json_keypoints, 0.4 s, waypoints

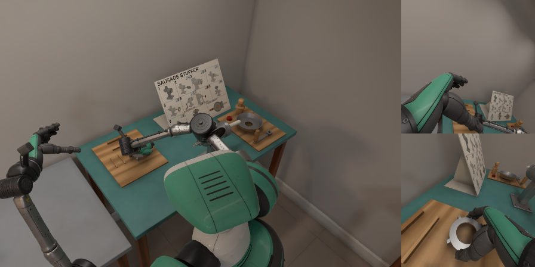R 677 -276 32, 42 -12 -90, -29 -96 0, 81, tips 15 0 124, 24 95 125, 6 96 125, -10 40 59, -21 40 53. L 599 85 430, -9 -93 -34, -97 16 -18, 96, tips 15 12 123, 21 -106 124, 4 -106 125, -13 -107 122, -28 -104 102. Base. Camera -92 430 1070, 39 -64 -67, -83 -55 4
{"right": {"points": [626.9, -261.9, 139.9, 691.4, -228.1, 32.1, 662.7, -324.4, 31.6], "thumb": [15.0, 0.0, 124.3], "index": [24.0, 94.9, 125.1], "middle": [5.7, 96.1, 125.2], "ring": [-9.8, 40.1, 58.9], "little": [-21.3, 39.9, 53.4]}, "left": {"points": [609.9, 197.4, 471.2, 543.1, 94.3, 419.4, 655.7, 76.0, 440.5], "thumb": [15.0, 12.0, 123.1], "index": [21.1, -105.6, 124.2], "middle": [4.0, -106.2, 125.3], "ring": [-12.6, -106.9, 121.5], "little": [-28.1, -104.4, 102.2]}, "base": [0.0, 0.0, 0.000]}

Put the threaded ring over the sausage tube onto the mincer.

{"right": {"points": [607.7, -300.2, 197.5, 676.7, -263.4, 96.9, 654.3, -345.9, 88.1], "thumb": [16.8, 32.0, 122.3], "index": [22.4, 76.7, 126.0], "middle": [5.9, 81.2, 124.4], "ring": [-9.9, 41.0, 57.1], "little": [-21.1, 40.2, 52.8]}, "left": {"points": [609.1, 197.3, 472.0, 542.4, 94.3, 420.1, 654.9, 76.0, 441.3]}, "base": [-0.3, -0.3, 0.000]}
